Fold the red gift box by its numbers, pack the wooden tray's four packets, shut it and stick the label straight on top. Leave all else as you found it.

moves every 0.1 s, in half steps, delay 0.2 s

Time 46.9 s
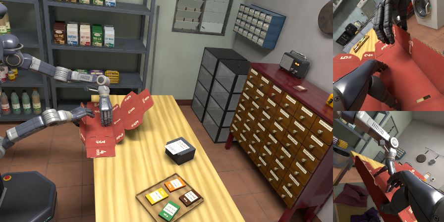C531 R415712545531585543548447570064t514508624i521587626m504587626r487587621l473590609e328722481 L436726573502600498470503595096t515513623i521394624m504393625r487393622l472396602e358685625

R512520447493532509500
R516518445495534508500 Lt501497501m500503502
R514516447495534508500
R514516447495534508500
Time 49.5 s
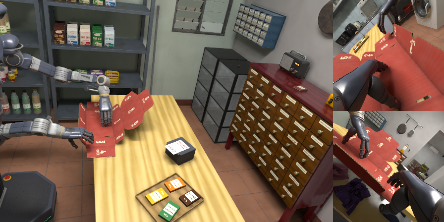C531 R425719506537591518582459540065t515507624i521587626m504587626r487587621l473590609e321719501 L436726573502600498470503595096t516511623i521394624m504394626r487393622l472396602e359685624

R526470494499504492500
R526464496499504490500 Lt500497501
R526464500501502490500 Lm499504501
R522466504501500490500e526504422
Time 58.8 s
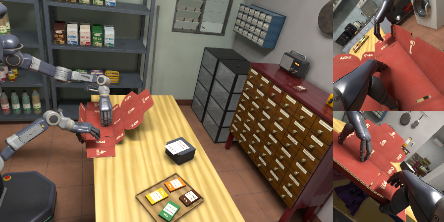C531 R430720517529595512588468537066t515507624i521587626m504587626r487587621l473590609e349710445 L436726573502600498471502596096t516509623i521394624m504393625r487393622l472396602e359685624

R530482550495500514500
R516486557495500514500
R505490560495500512500
R493496559495500512500t501502501 Lm499500501
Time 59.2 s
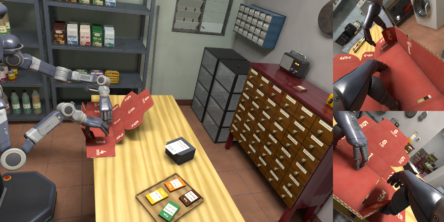C531 R440715525518598508591480537066t515506624i521587626m504587626r487587621l473590609e371702449 L436726573502600498471502596096t516509622i521394624m504394625r487393622l472396602e359685624

R480502556495500512500e545478541 Lt500499500
R468510549495500510500e531486534
R461516541497500508500
R454522532 Lt500499501
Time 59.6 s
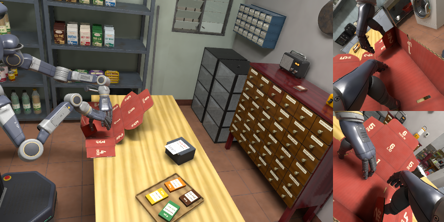C531 R438714538508600504592491538065t514507625i521587626m504587626r487587621l473590609e384697458 L436726573502600498471502596096t516509622i521394624m504394625r487393622l472396602e359685624

R459522517
R501502492t502499499
R546482466502500498500 Lt500499500m500500502
R560476443503500492500
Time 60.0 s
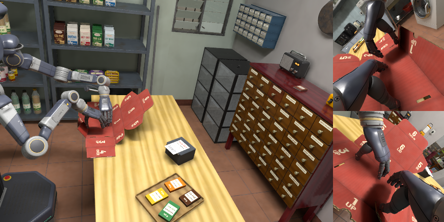C531 R429718545505600502592495538064t514508625i521587626m504587626r487587621l473590609e384699463 L436726573502600499471502596096t515509623i521394624m504393625r487393622l472396602e359684624

R551486428507500487500t500499500e470504446
R544500422510500495500t499499500e464506445
R544512420511500507500e468502454 Lm499501502
R550518422511498517500
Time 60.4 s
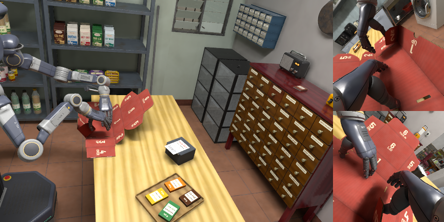C531 R440715534510599505592489538065t516508624i521587626m504587626r487587621l473590609e381698455 L436726573502600498470502596096t516509623i521394624m504393625r487393622l472396602e359685624

R554522426510498523500
R563522439508498525500
R573518456508498527500
R577512480506496530500
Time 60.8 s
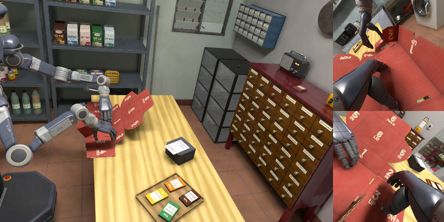C531 R450718517499599513592496539065t515507624i521587626m504587626r487587621l473590609e377697447 L436726573502600498470502595096t515509623i521394624m504394625r487393622l472396602e359685625

R578508496504494528500
R548510518501496518500
R505514540e520488527
R475508542e496508504
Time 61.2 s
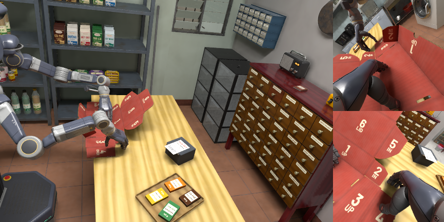C531 R466721512477596517590514542065t515507624i521587626m504587626r487587621l473590609e390686452 L436726573502600498470502596096t516509623i521394624m504394625r487393622l472396602e359685625

R460496529502502496500
R455482512504504494500
R448476500503504492500
R444474506505502490500 Lm500500501
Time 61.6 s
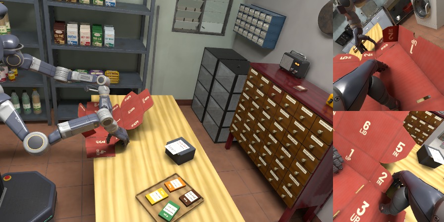C531 R463722520475595517589516542065t515507624i521587625m504587626r487587621l473590609e391686454 L436726573502600498470502596096t515509623i521394624m504394625r487393622l472396602e359685625

R445476518505502488500
R452482532505504486500
R461486543505504486500e480520502
R474492552507502485500e491514511
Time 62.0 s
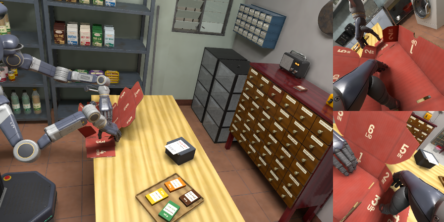C531 R452716522484596521591507540065t515507624i521587625m504587626r487587621l473590609e383693449 L436726573502600498470502595096t515509623i521394624m504394625r487393622l472396602e359685625

R485500559507502485500i501499500
R497510562505504490500
R507520560504502494500
R516530553502500496500
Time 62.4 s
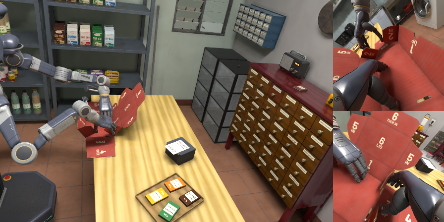C531 R446714533495596526593494537065t515507624i521587625m504587626r487587621l473590609e380697452 L436726573502600498470502595096t515509623i521394624m504394625r487393622l472396602e359685624

R523536544
R512506521500500496500i500501500
R494458494499500492500e507488489
R484430477499498490500
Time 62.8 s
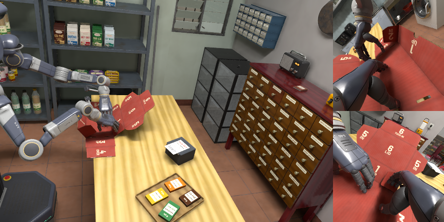C531 R449720545499596527593491536064t515507624i521586625m504587625r487587621l473590609e383698459 L436726573502600498470502595096t515509623i521394624m504394625r487393622l472396602e359685624

R480426473497496490500 Lm499500502
R479440462503490490500
R480460443511480487500
R480474429517474487500
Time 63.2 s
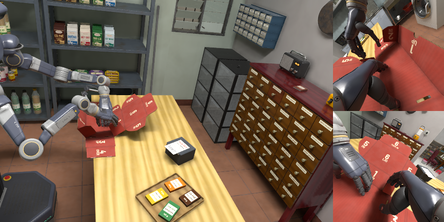C531 R446708542505596527591485538065t515507624i521586625m504587626r487587621l473590609e384696456 L436726573502600498470502595096t515509623i521394624m504394625r487393622l472396602e359685624

R482484427519472488500e428522445
R482488427519472490500
R480490427519472488500
R478502427521476486500
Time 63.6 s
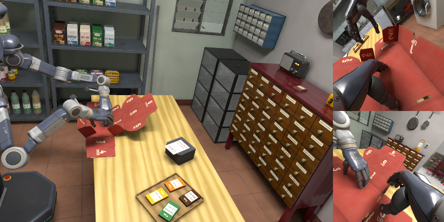C531 R442701528509592538582471550065t515507624i521587625m504587626r487587621l473590609e371700445 L436726573502600498470502595096t515509623i521394624m504393625r487393622l472396602e359685625

R474518428525480484500
R469538432527484482500
R465556439527490480500
R475546460519496486500 Lm500500501
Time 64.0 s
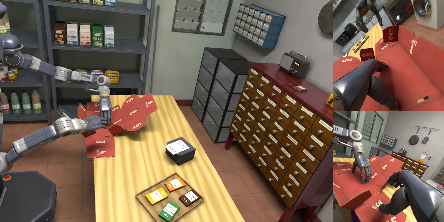C531 R437701513510583555568454557065t515507624i521587625m504587626r487587621l473590609e353707442 L436726573502600498470502595096t515509623i521394624m504394626r487393622l472396602e359685625

R489520487508498495500
hold
hold
R500502500
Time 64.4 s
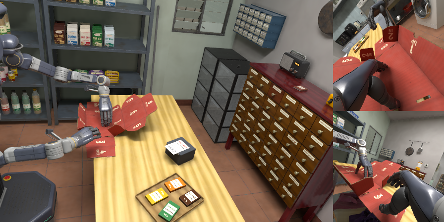C531 R432709504516573567560439552065t515507624i521587625m504587626r487587621l473590609e340716452 L436726573502600498470502595096t515509623i521394624m504394625r487393622l472396602e359685624

Lm499500501
hold
hold
R488532479511498491500
R477564462523498484500
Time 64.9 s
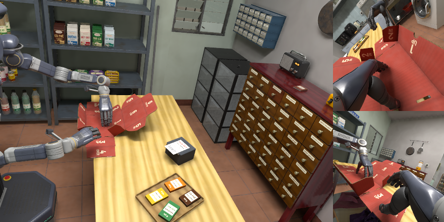C531 R432709504515573566560440553065t515507624i521587625m504587626r487587621l473590609e340716452 L436726573502600498470502595096t515509623i521394624m504394625r487393622l472396602e359685624

R482574469523502484500e463522561
R495572486517506489500e481512542
R514562497513506493500
R530548504510504495500
